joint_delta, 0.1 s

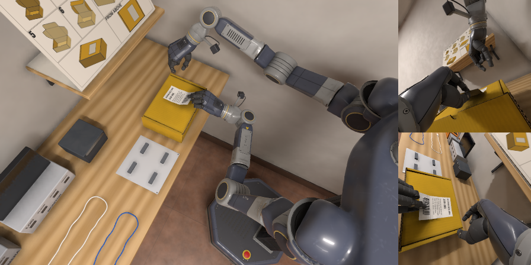R joints 7 77 -35 31 64 -79 -55, 693 -89 150, 4 -1 -100, 42 91 1, 13, tips 15 27 124, 15 66 125, 7 43 74, -10 40 66, -21 39 59. L joints -23 34 -47 62 -75 -85 99, 586 -40 108, 84 27 -47, -41 -24 -88, 0, tips 16 -39 123, 18 -49 125, 6 -45 63, -10 -43 56, -22 -42 51. Torso joints 539. Base. Camera 295 410 889, 19 -40 -90, -78 -62 11

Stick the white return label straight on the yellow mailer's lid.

R498494499510497503509499t500500500i500500500m500500500r500500500l500500500 L500500500501501500499500t505489496i501511495m500500501r500500500l500500500 B500500500
